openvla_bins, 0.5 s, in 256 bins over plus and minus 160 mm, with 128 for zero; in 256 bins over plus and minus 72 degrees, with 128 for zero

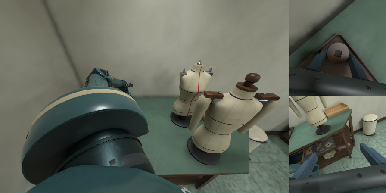R 407 451 61, 15 -20 97, 97 19 -11, 110. L -137 47 898, 20 68 71, 64 46 -62, 58. Base. Head 61 37. Camera 1310, 0 -80 -59

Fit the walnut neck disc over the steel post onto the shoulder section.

128 128 128 128 128 128 255 128 128 127 128 128 128 97 128 128 128 128 128
